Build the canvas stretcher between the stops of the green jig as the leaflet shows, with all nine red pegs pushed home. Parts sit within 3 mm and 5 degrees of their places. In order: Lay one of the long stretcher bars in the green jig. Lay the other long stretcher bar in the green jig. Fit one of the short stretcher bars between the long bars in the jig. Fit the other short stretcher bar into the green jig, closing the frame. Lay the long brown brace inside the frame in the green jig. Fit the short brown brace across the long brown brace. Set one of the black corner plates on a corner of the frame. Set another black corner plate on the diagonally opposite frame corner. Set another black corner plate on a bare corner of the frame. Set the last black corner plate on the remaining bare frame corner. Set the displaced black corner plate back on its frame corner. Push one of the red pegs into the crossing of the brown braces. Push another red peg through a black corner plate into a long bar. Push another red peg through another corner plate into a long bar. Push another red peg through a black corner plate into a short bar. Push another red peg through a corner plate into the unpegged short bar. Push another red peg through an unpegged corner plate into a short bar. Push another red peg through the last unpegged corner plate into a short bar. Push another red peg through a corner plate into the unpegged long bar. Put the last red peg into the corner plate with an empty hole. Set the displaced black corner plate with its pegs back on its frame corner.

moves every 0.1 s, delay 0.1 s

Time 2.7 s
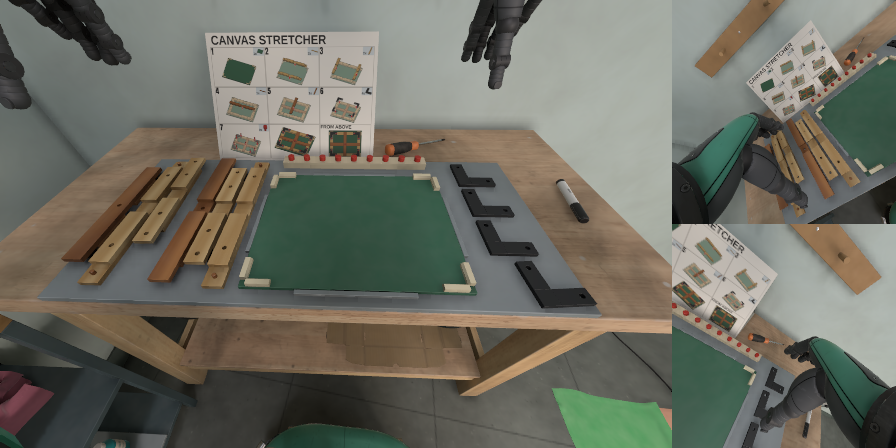C547 R550531355500600500510500600096t515488623i521606624m504606625r487607622l472604602e598533282 L437522320500600500491501400096t515512623i521394624m504394625r487393622l472396602e376521257 E505539

hold
R500501500
Re501498498 L500501500e499497497
Re502495496 Le498494495
Re502492493 Le497491493
Re503491492 L500501499e497490491
Re503489492 Le497487490
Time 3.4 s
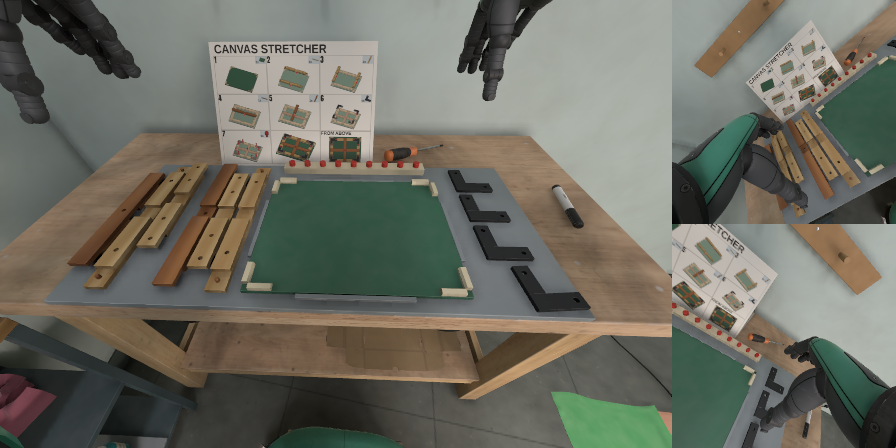C546 R551537358500600500510500600096t515488623i521606624m504606625r487607622l472604602e599535282 L437527323500600500491500400096t515512623i521394624m504394625r487393622l472396602e375523257 E505539

Re503490492 Le497488490
Re503488492 Le497487491
R500501500e502490493 L500500500e497488492
R500500499e502492494 Le498490493
Re501493495 L500499499e498492495
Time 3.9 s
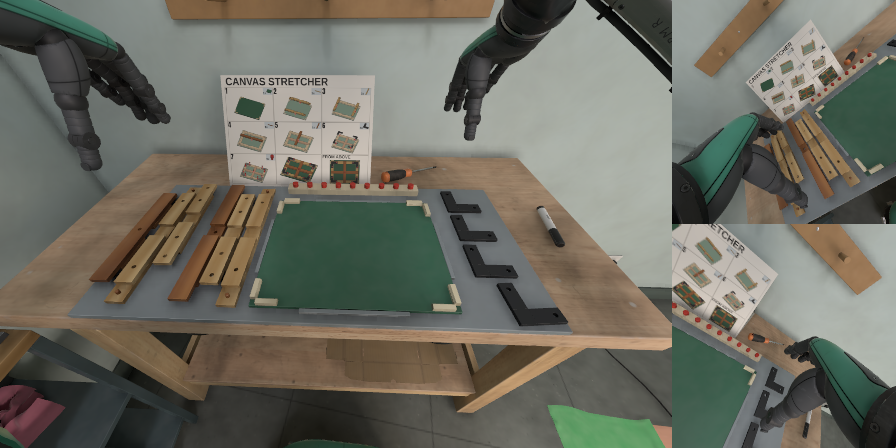C544 R551547362500600500510500600096t515488623i521606624m504606625r487607622l472604602e601540283 L437538327500600500491500400096t515512623i521394624m504394625r487393622l472396602e374527257 E505539

R500500500 Le500496498
hold
hold
hold
hold
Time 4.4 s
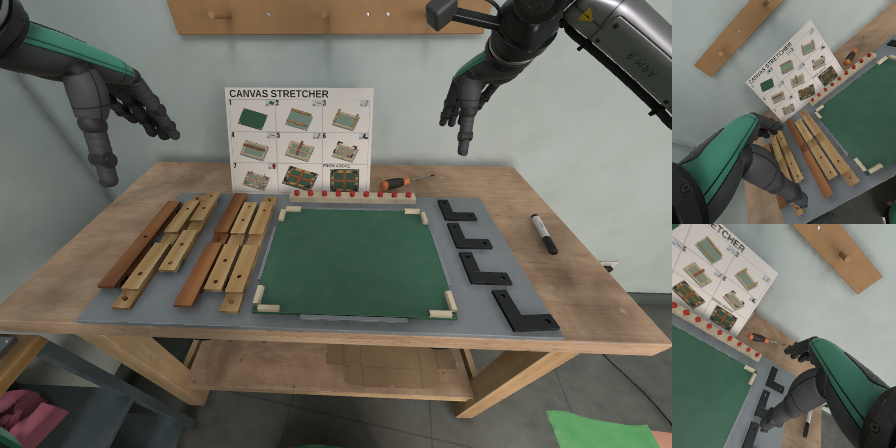C543 R551550363500600500510500600096t515488623i521606624m504606625r487607622l472604602e601542283 L438540328500600500492500400096t515512623i521394624m504394625r487393622l472396602e374529257 E505539

hold
B501503502
B503513508
B506526516
B507532520
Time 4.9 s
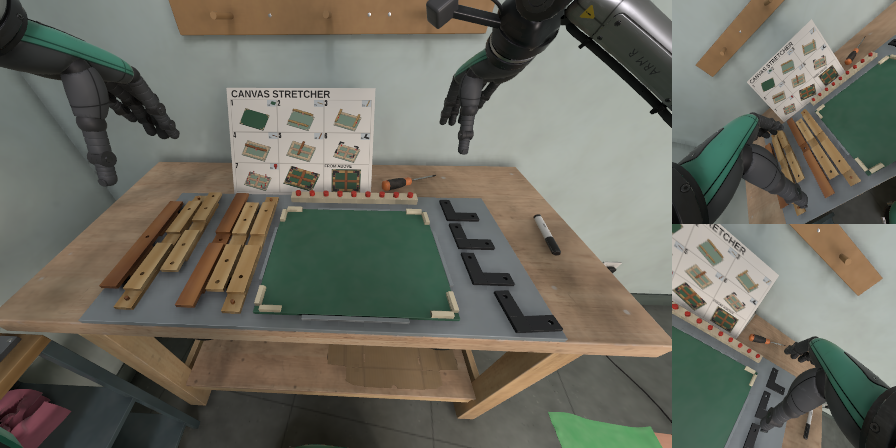C543 R551550363499600501510499599096t515488623i521606624m504606625r487607622l472604602e596542285 L437540328499600501491501400096t515512623i521394624m504394625r487393622l472396602e370529257 E505539

B506527516
B503513508
hold
hold
hold
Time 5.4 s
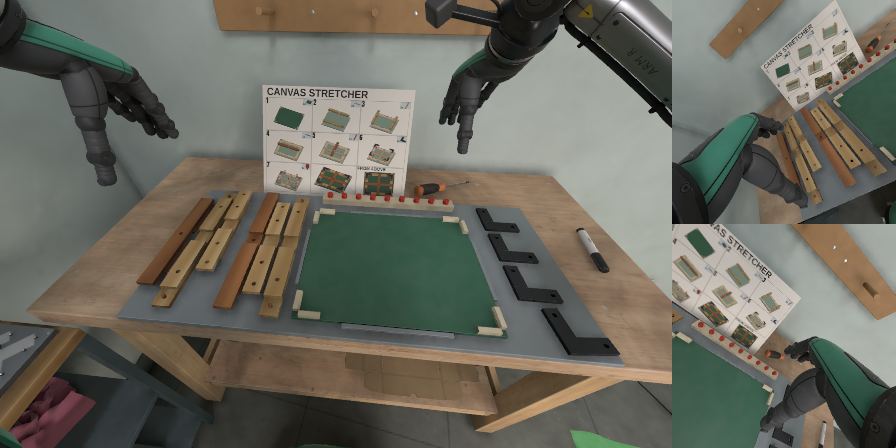C543 R551550363500600500510500600096t515488623i521606624m504606625r487607622l472604602e602542283 L438541328501600500492500400096t515512623i521394624m504394625r487393622l472396602e375529257 E505539

hold
hold
hold
hold
hold
